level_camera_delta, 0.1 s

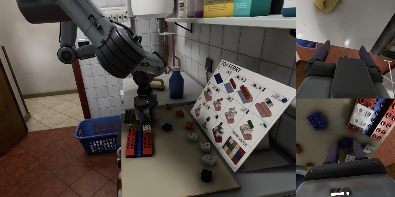R -34 434 738, -1 100 0, -86 0 -52, 45. L -110 337 1136, 0 100 0, 17 0 -98, 94. Base. Camera 474, -3 40 91, 100 7 0

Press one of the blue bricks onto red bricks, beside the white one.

R500511500500500500500 L500500500 B500500500
